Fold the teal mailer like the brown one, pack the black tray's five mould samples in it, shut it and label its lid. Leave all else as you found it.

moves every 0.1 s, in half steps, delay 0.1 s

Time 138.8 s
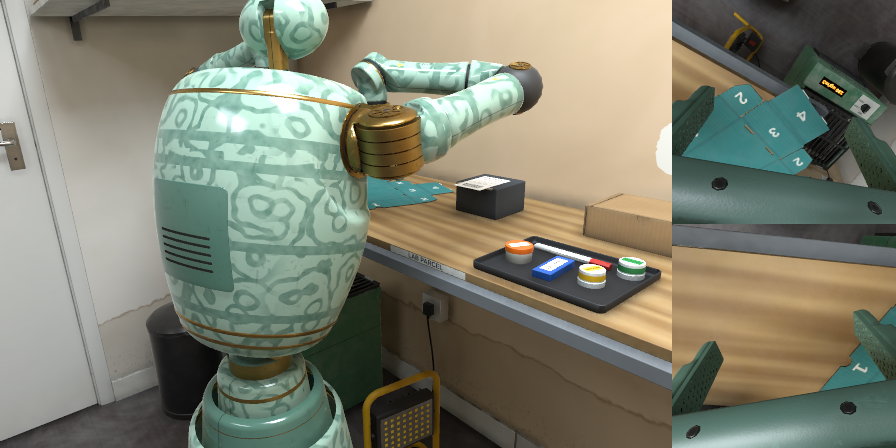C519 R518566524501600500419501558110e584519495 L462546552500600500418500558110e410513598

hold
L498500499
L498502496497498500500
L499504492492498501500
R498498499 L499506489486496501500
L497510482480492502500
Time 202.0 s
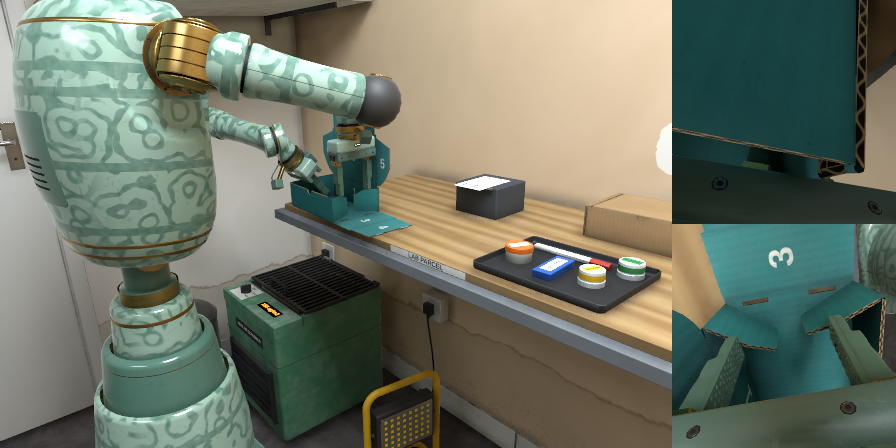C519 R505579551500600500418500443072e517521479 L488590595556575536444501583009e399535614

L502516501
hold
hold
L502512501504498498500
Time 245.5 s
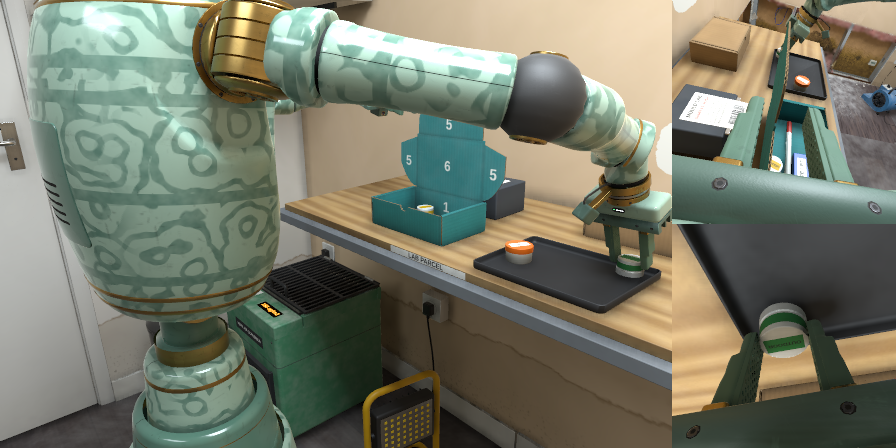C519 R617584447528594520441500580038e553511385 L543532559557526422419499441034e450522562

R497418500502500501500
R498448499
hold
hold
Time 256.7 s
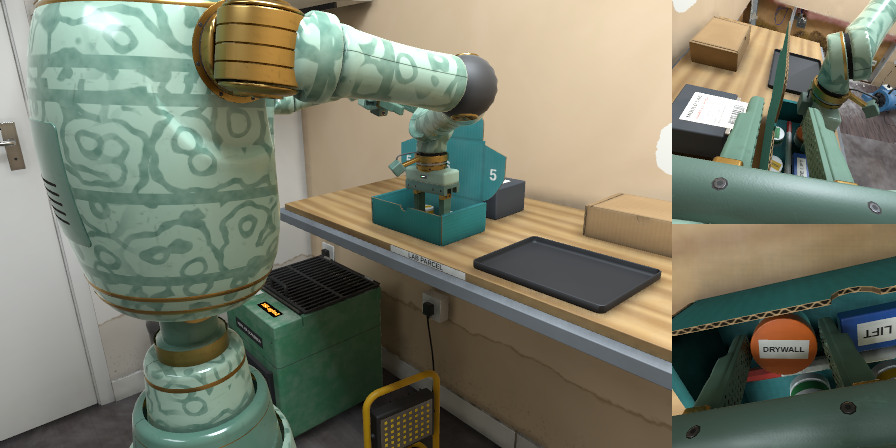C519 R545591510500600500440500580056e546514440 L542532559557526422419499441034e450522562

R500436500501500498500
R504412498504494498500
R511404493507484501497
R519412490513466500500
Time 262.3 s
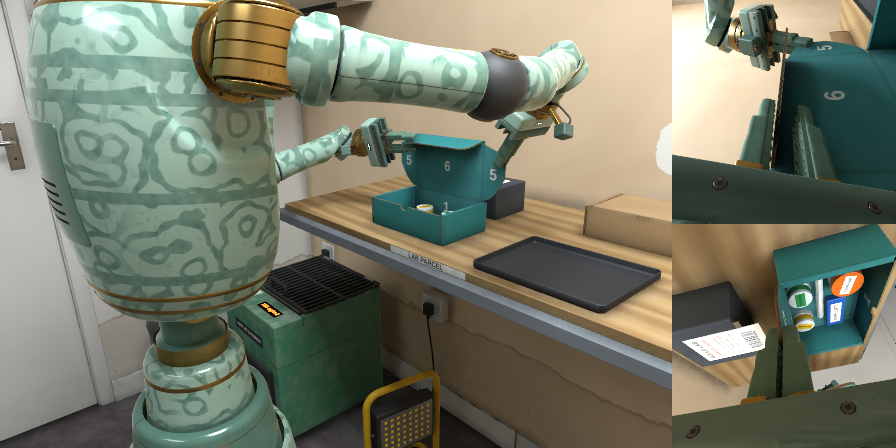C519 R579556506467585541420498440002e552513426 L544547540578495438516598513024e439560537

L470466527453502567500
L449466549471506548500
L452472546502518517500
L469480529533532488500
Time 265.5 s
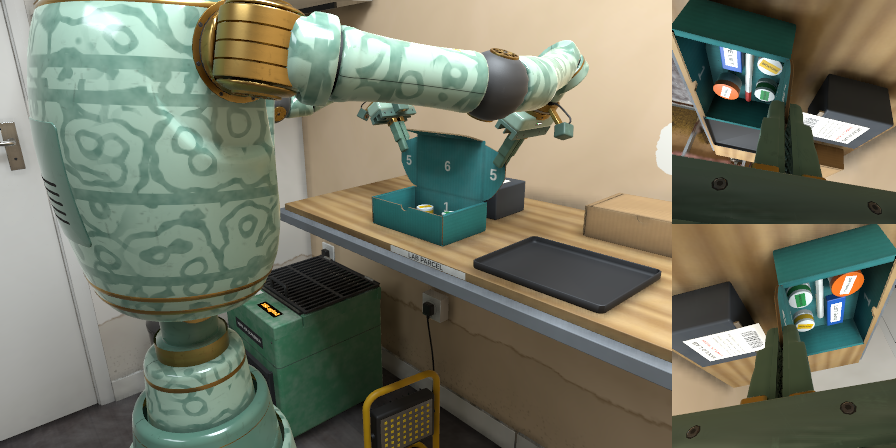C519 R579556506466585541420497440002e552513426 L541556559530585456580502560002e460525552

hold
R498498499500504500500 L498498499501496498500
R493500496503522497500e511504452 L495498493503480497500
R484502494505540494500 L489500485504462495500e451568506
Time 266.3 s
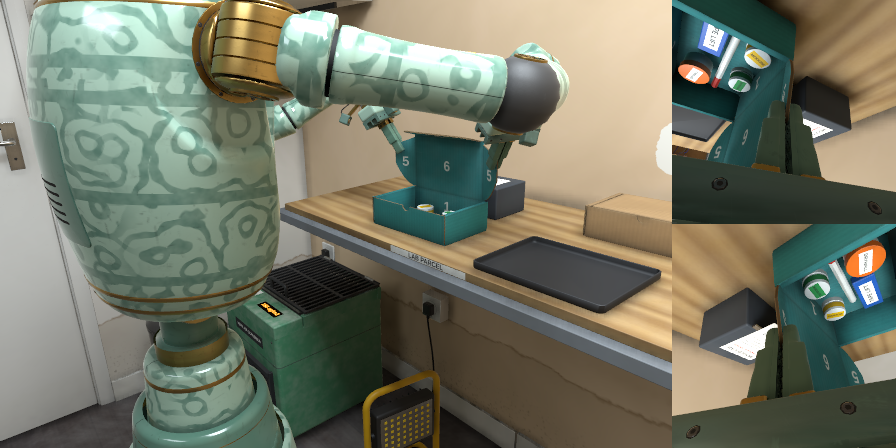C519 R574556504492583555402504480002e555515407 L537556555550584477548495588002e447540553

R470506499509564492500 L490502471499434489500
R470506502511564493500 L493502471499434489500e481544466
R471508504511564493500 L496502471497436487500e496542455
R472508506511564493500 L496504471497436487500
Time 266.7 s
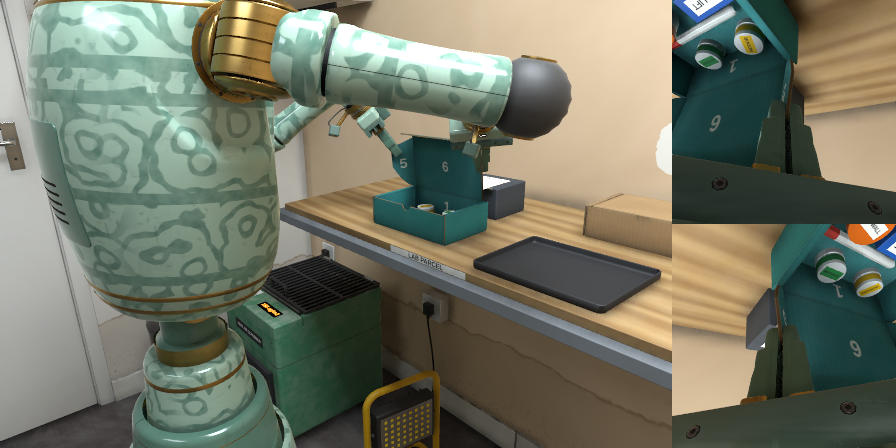C519 R568557503522579558404506528002e554515398 L535557550561579506500492600002e440551549

R474506510512564495500 L500502472496436486500
R477506512514562496500 L504502473494438485500
R480508512515562494500 L504502473496438483500
R478510511516558493500 L502506473497442482500
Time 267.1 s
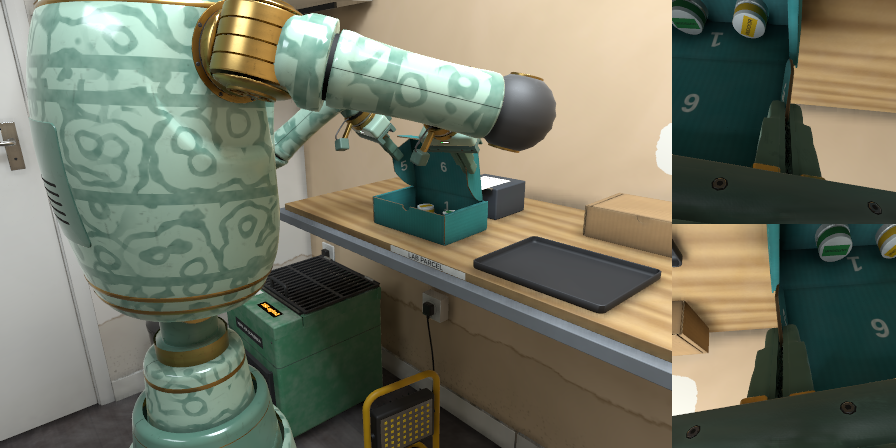C519 R563558505551572546433500574002e553522409 L535558544559572538448498586002e443560533

R475520503522542479500 L493514474506458471500
R472528493528522463500 L485522475519478461500
R471538484532504449500 L478532477531496453500e414522538
R474544481531496443500 L475538477539506452500e410512553
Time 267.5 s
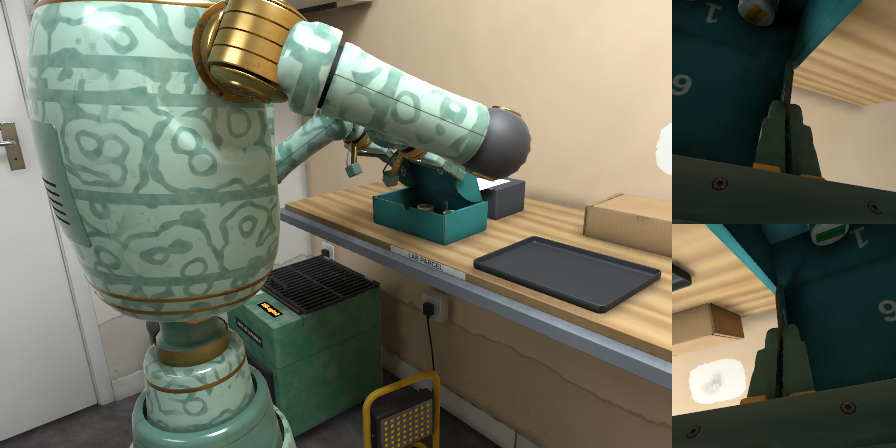C519 R558562504570555546449493586002e549530413 L533562541563554556431505572002e438564528

R480544484526492446500 L480538481540510458500
R485538487518494456516 L484532485532510467500
R491524492508496471500 L492518488521508481500
hold
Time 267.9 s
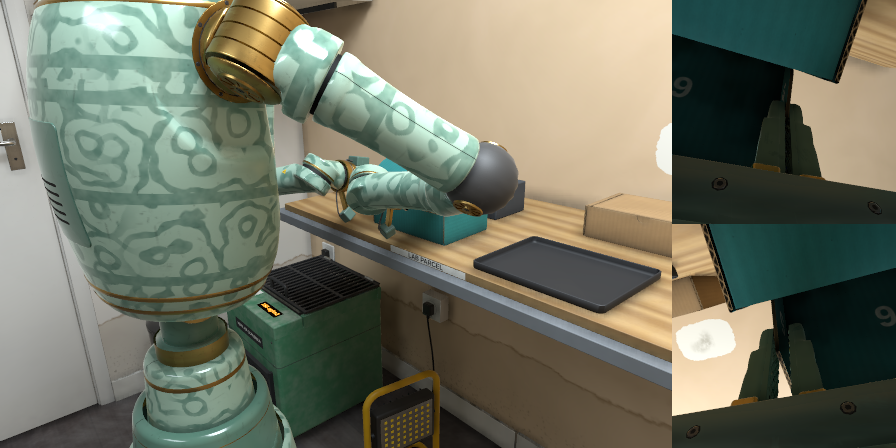C519 R554571501580518557443494582018e543541407 L529570537577518561437504578002e422566536

L500502497
R497500497
R476494483e497506495
R458488463500500500506e494510479
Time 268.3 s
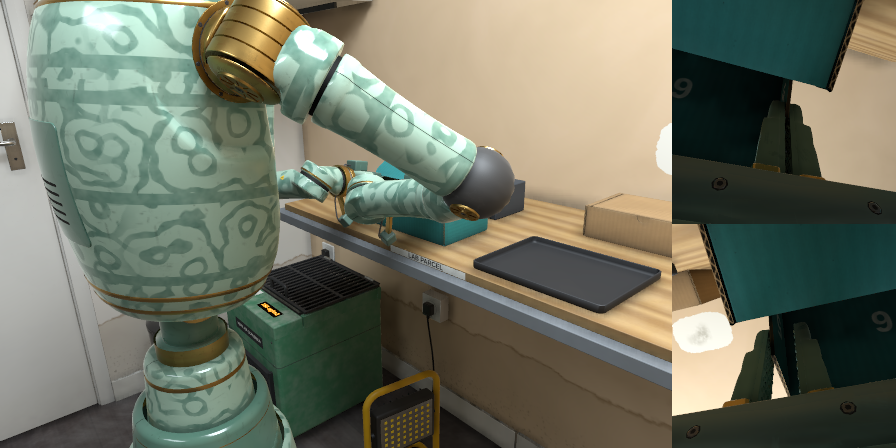C519 R552570500580518557443496582018e543542407 L529570537577517561438504578002e422566537

R484482438e503492449 L499500502500500500500
R528476428497496500507e522456422
R557460456479474506500e550390420
R561444498460450514506e558338426
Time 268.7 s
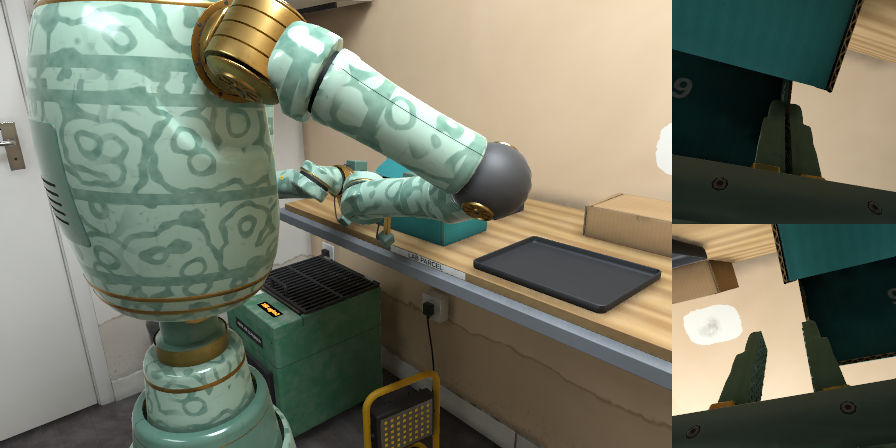C519 R553567488578520559440498580031e545539397 L529570537577518561438504578002e422566537

R556434520450440516500e543324435
R548430527451438519507e522332454
R537436528456442519500e510352482
R522446526463448516500e502366517
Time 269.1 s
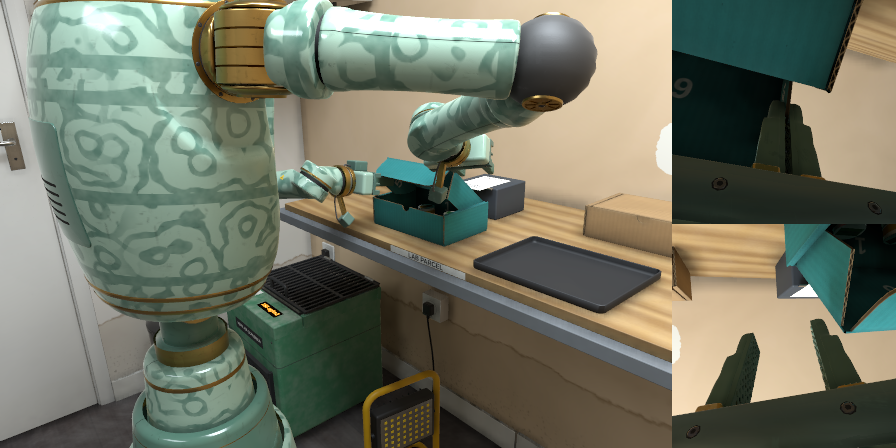C519 R564554492545549574412512545044e554505385 L529570537577518561438504578002e422566537

R512454526466450513506e495352547 Le502498501
R504464524473460511500e484354570
R495478519481472508500e477380579
R488490518483478504500e476414573
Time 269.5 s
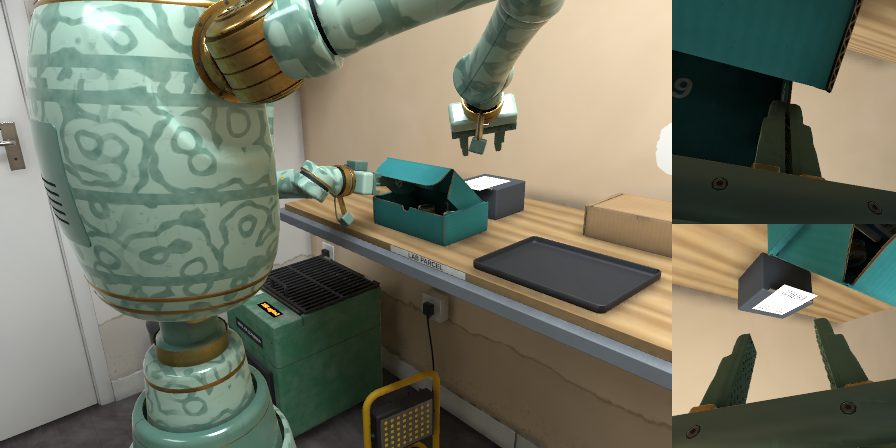C519 R566546497514570570401511510050e551470397 L529570537577518561438504578002e422566537

R487494515483480504500
R483498517483480504500e502502523
R479502516484478507500e514532509
R476502519482476506507e517542511
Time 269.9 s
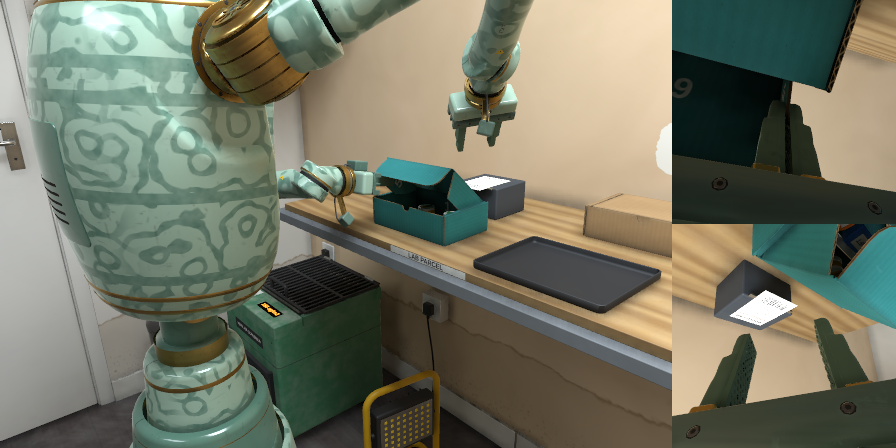C519 R564546501505577564400509497050e550466403 L529570537577518561438504578002e422566537

R454508534471462510500e519554544
R428516553457444514506e513560601
R412522563449432518500e497566640
R413522558449434518500e477570657
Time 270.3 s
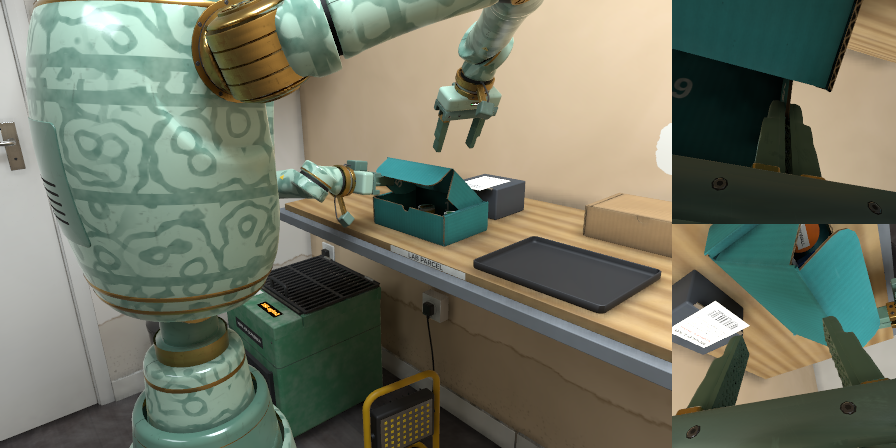C519 R553548509481589541407497464063e553477413 L529570537577518561438504578002e422566537

R438534537464454512500e476576615
R469546516483476504500e485562563
R492536501494494501500e495534522
R500512500
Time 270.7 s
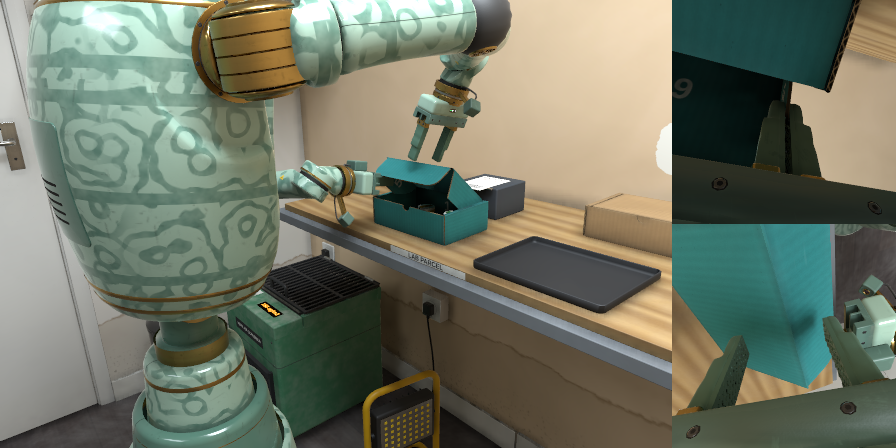C519 R542556516466593514422480441063e549491437 L529570537577518561438504578002e422566537

hold
hold
R494520495504498495500 L498498499500500500516
R489538491506496492500 L497498497
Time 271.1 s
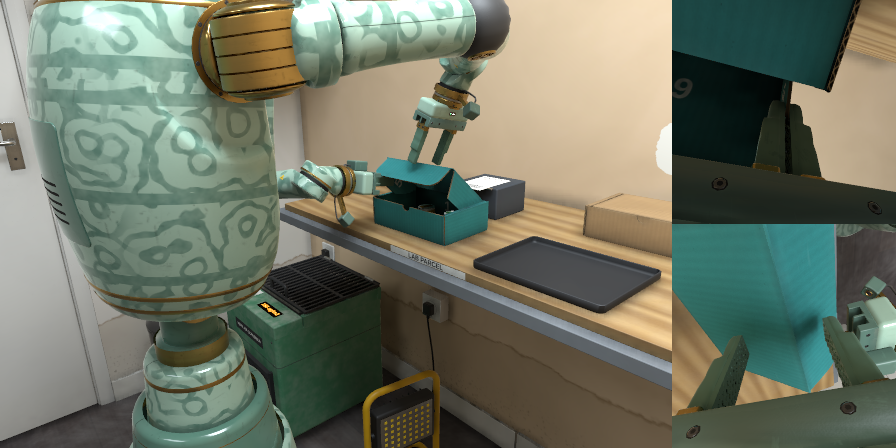C519 R542557517467593514421480442063e549493438 L529570537577518561438504578003e422566537

R489530491 L485496487
R495514496 L469492477
L463490472
L463492475497502500493
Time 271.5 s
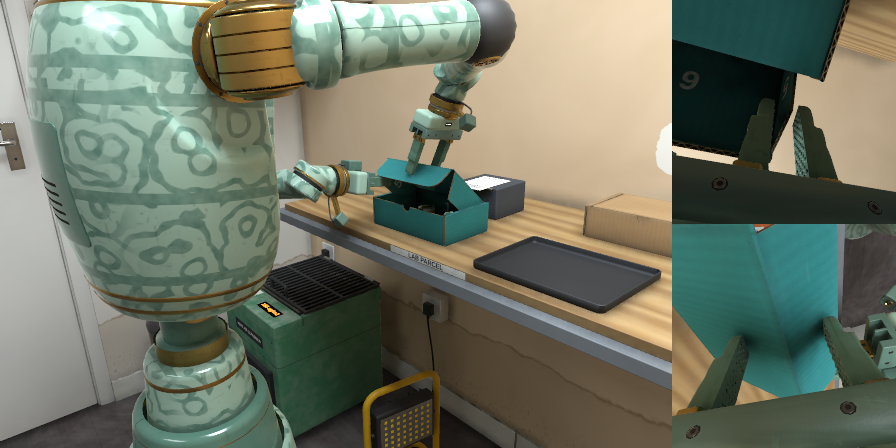C519 R540561516469594516422485440063e550495436 L524569534577518561438504578018e420567536

L470500496485512509500
L478508521472524518496e461470564
L499512533463534524500e474446592
L522514533458538525495e494432599
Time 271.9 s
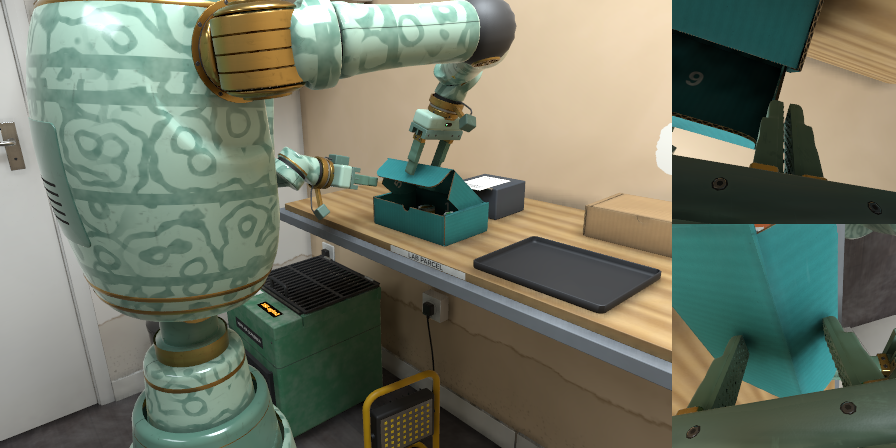C519 R540561516469594516422485440063e550495436 L519570535583536544450512586004e412562546

R498502499500500500500 L541518531463534524500
R498502499501500498495 L549524532470526517500
R500508500507500488500 L538530523482514509500
R501514498515502476491 L520534511
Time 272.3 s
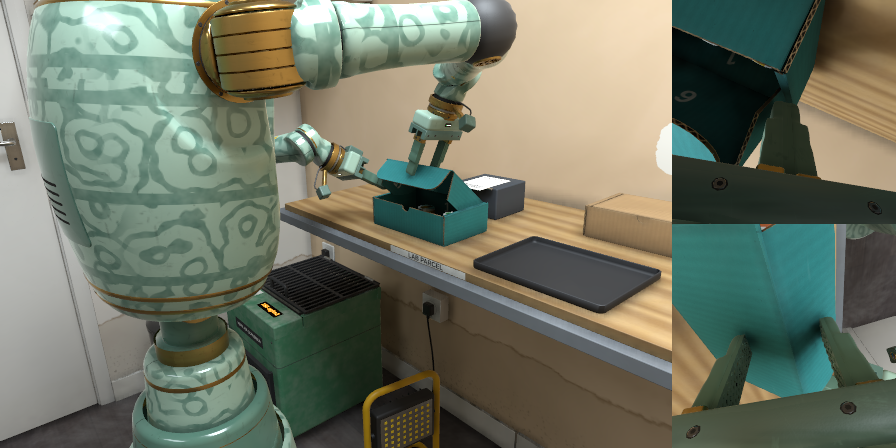C519 R540562516473595518421489440059e551494434 L528575542583553519463525590000e415552558

R501518498522502467500 L507524501499502502500
R503518500528500463492
R506518502528498463500e508486471
R506516502525498466492e504484483
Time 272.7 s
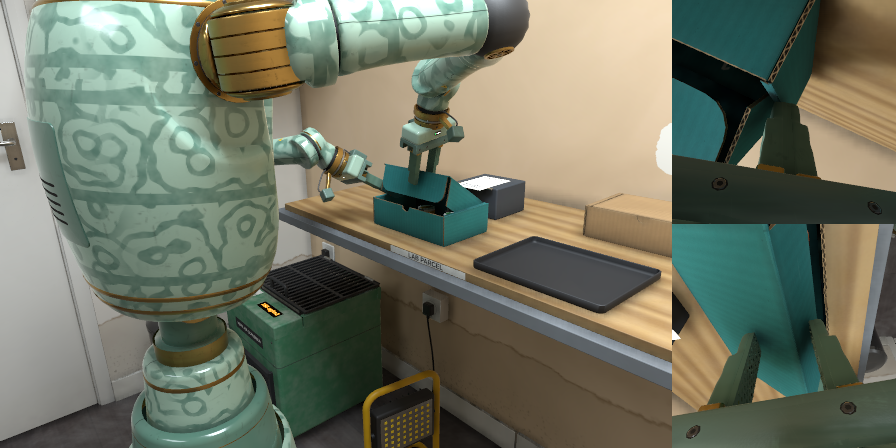C519 R540566516497593536422520441042e553492427 L528576542583552518464526590000e415552557

R505514504521500471500e504498485
R503512503517500476500e505510488
R502516501515500479500e504514493
R503518500512500482500
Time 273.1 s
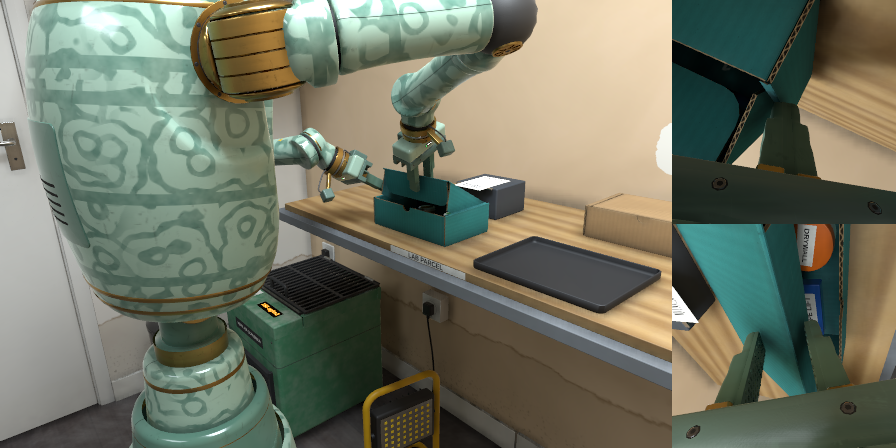C519 R540568516512587548427540445035e554492425 L528577542584552518464526590000e415553557

R501518498510500485500
R500518497509500486504
R500518497506500489500
R500516497506500492500
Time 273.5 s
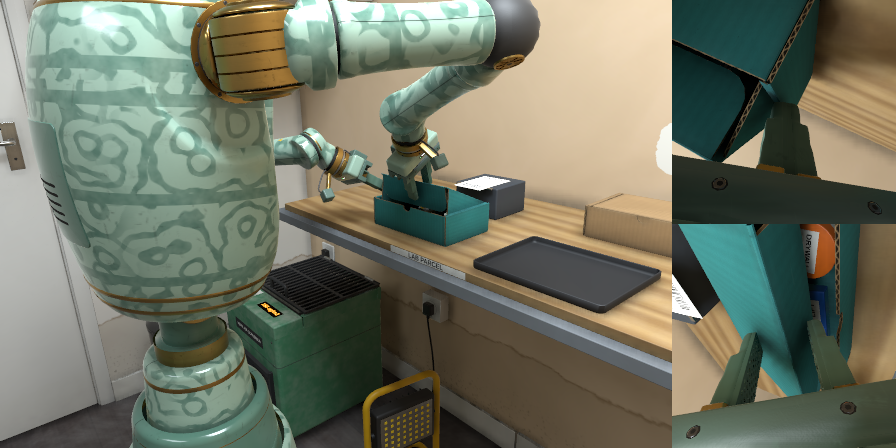C519 R539571515521581554432552448039e554496424 L528577542584552518464526590000e415553557

hold
R503506500
hold
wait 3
R498506496485500516500 L492484509
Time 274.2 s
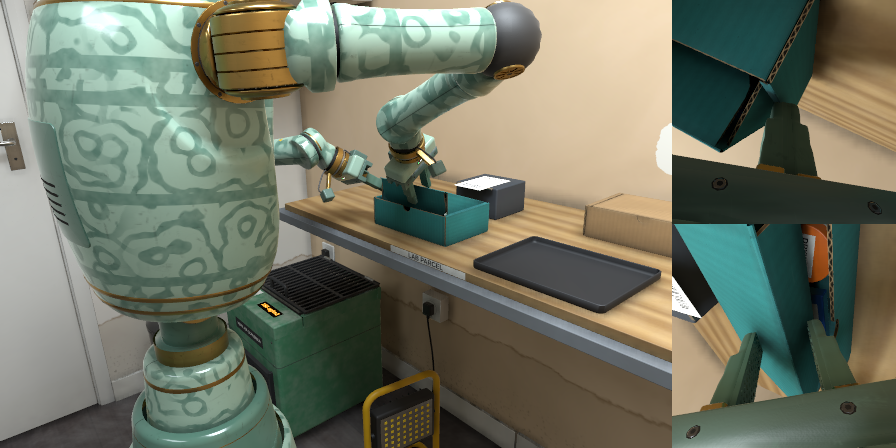C519 R539572515522579557433555450040e555499423 L528577542584552518464526590000e415553557

R492508491472500534511 L486458520501504506510
R488504490469502541500 L483454530510524516507
R485504490469502541512 L479470532519548531507
R485510490475500534500 L478482536524562537500
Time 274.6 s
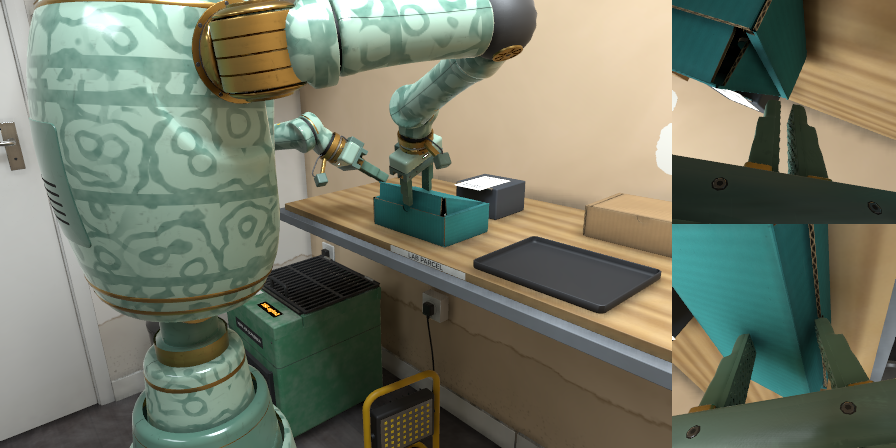C519 R537574513501592538423525442063e553492427 L525569547579561508478516596006e414540567

R488516493483500524505 L477488541524566540508
R491524492490500515500 L476488542524568543500
R494528495 L474486541524568543505
R497526497 L473486542525568542500
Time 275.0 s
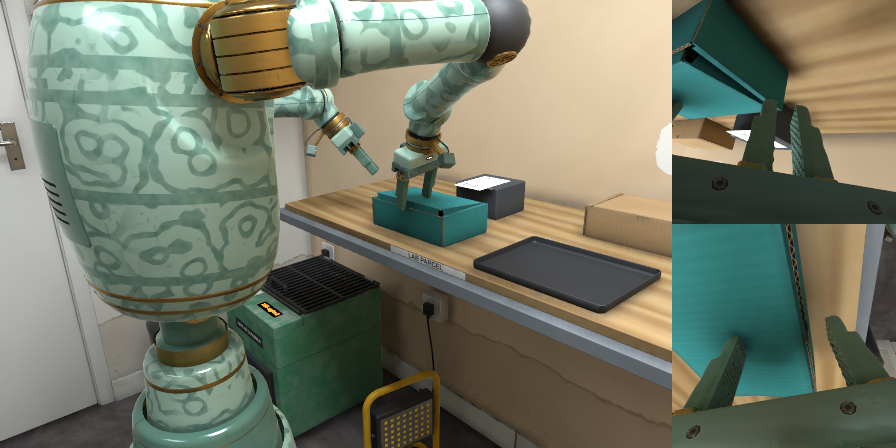C519 R535578512489594531421511440068e553496429 L520566556557582488522499597019e418522576

R498522499 L472486544525568542505
L472486547525568542500
L475486547524564540500
L479488542521554535500
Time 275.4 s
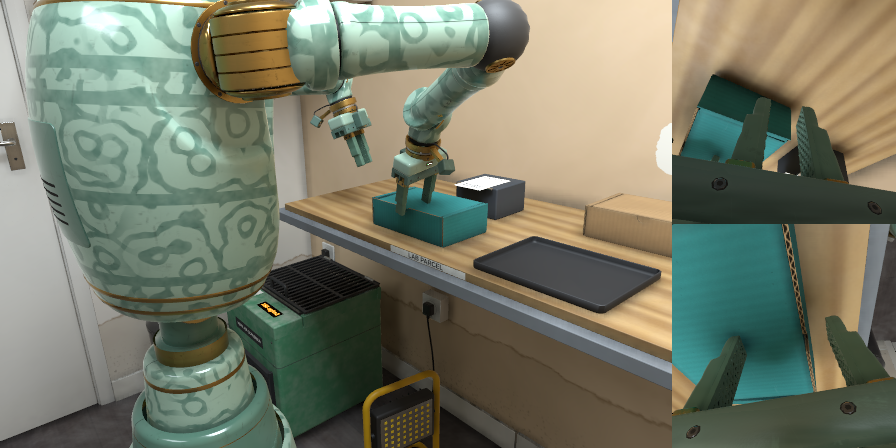C519 R535579512490594532421512440068e553497429 L514563565524596485566496575024e429513576

L483492533516542528500
L491496521510524516500
L498498509505508507503
hold
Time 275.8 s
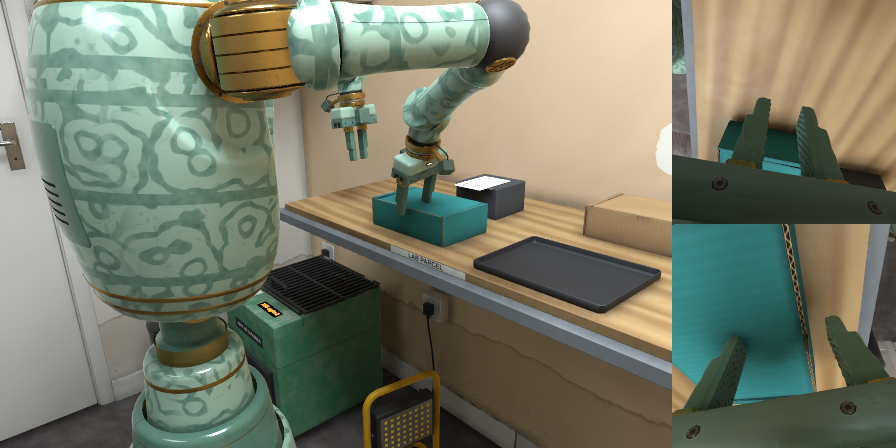C519 R535579512490594532421512440068e553497429 L512562569508599489580500561027e435509574

L500500500500500500500
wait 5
L502502501
hold
hold
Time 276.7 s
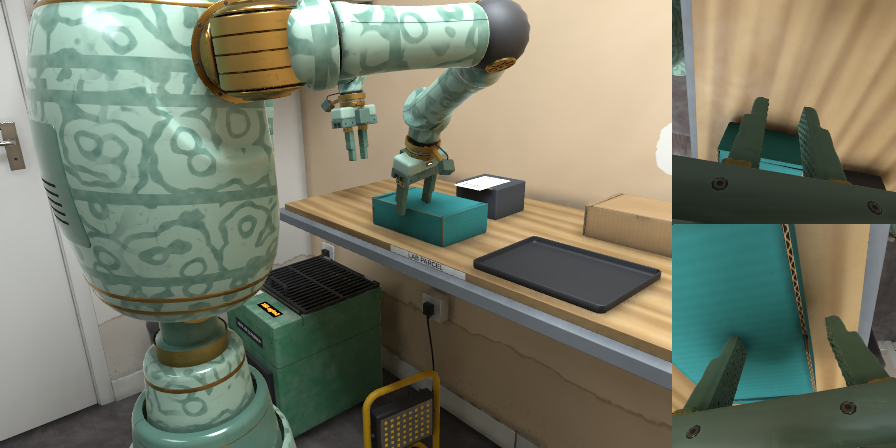C519 R535579512490594532421512440068e553497429 L512562570508599489580500561027e435510574

hold
R485510519
R470510540e482506547
R458510554e475506562
R455510558
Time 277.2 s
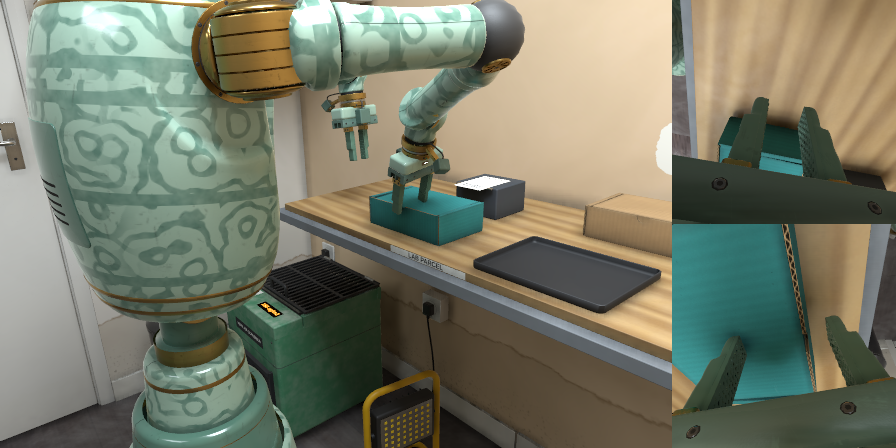C519 R532579515490594532421512440068e551496433 L512562569508599489580500561027e435509574

R453510557
R453510557
R455510558
R455510558
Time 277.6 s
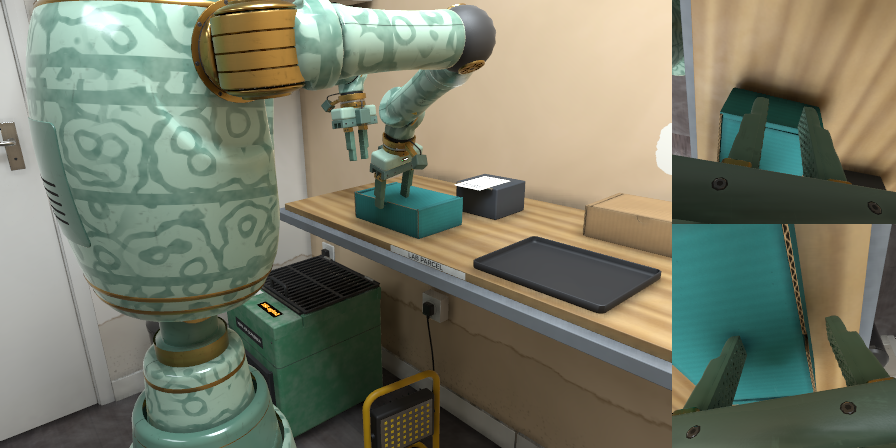C519 R524579527491595531420512441068e545497445 L512562569508599489580500561027e435509574

R456510554
R459510547
R473510530
R488504511
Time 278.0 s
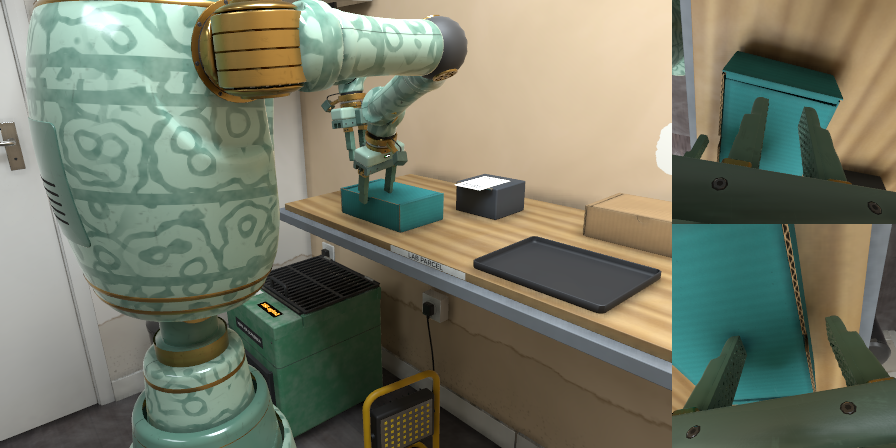C519 R515579538491595531420512440068e538500456 L512562569508599489580500561027e435509574

R497476500e501480498
R505446497501500498493
R541438485513504472500
R577454470525510448492
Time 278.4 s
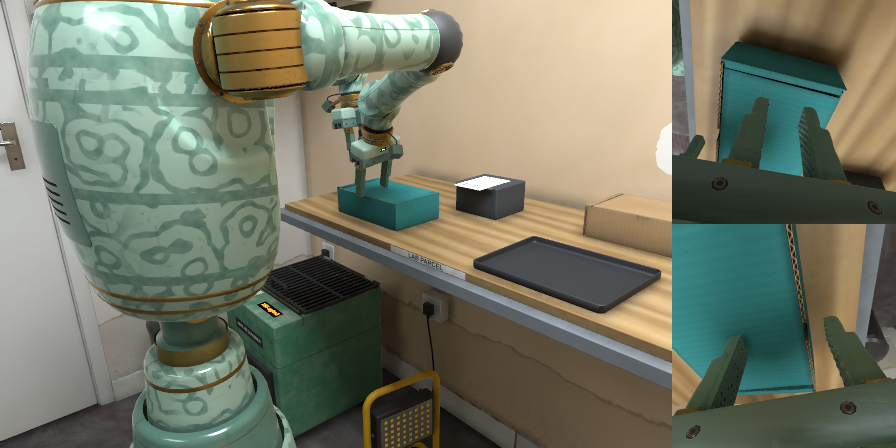C519 R515574539491595531421512440061e538496456 L512563570508599489580500561027e435509574

R601468459532512433500e514430467
R608478454537514427492e518466466
R608480454538514425500e532528461
R605478454538514425492e543580450
